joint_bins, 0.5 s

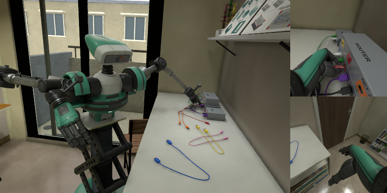R joints 63 117 -43 131 103 -47 53, 415 -337 215, 15 45 -88, 94 -34 -1, 96, tips 15 -12 123, 21 106 124, 4 106 125, -13 107 122, -28 104 102. L joints 37 116 -82 83 -134 36 -10, 199 870 35, 50 47 -73, 70 -71 2, 0, tips 8 -39 123, 16 -57 126, 7 -45 62, -10 -43 56, -22 -42 51. Torso joints 236. Base. Camera 1019 -631 568, -68 67 -29, 69 72 5

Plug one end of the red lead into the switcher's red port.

128 128 128 128 128 128 128 255 128 128 128 128 128 128 128 128 128 128 128 128 128 128 128 120 119 156 115 177 171 86 0 128 128 128 128 128 128 128 128 128 128 128 128 128 128 128 128 128 128 128
